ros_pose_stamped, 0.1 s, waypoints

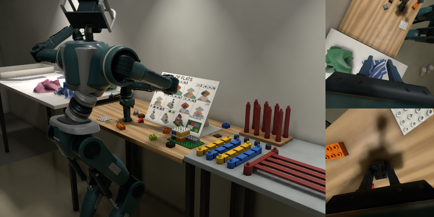R 276 61 18, -1 0 -100, 30 95 0, 36. L 285 501 322, 9 -33 -94, -97 -24 -1, 40. Base. Camera -785 -1367 584, 66 70 -28, 73 -69 -1
right_pose: {position: {x: 0.2762, y: 0.0605, z: 0.0184}, orientation: {x: -0.151, y: -0.989, z: 0.000, w: 0.003}}
right_gripper: {position: 0.0359}
left_pose: {position: {x: 0.2847, y: 0.5010, z: 0.3218}, orientation: {x: 0.776, y: -0.606, z: 0.139, w: 0.105}}
left_gripper: {position: 0.0404}
base: {forward: 0.0000, left: 0.0000, turn_left: 0.000}

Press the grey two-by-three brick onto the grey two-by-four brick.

right_pose: {position: {x: 0.2760, y: 0.0605, z: 0.0188}, orientation: {x: -0.151, y: -0.988, z: 0.000, w: 0.003}}
right_gripper: {position: 0.0094}
left_pose: {position: {x: 0.2842, y: 0.5004, z: 0.3216}, orientation: {x: 0.776, y: -0.606, z: 0.139, w: 0.105}}
base: {forward: 0.0006, left: -0.0001, turn_left: 0.000}
